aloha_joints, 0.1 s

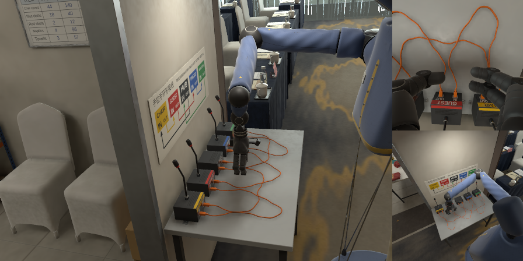R joints 97 11 -110 103 -70 2 97, 669 87 158, -1 0 -100, 11 99 0, 45, tips 0 -35 159, 15 33 160, -15 33 160. Torso joints 827. Base. Camera 531 1491 1085, 21 -87 -45, -98 -18 -10
[1.686, 0.200, -1.926, 1.802, -1.223, 0.036, 1.699, 0.30, 0.000, -0.035, 0.159, 0.015, 0.033, 0.160, -0.015, 0.033, 0.160, 0.827, 0.000, 0.000, 0.000]

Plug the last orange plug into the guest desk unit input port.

done
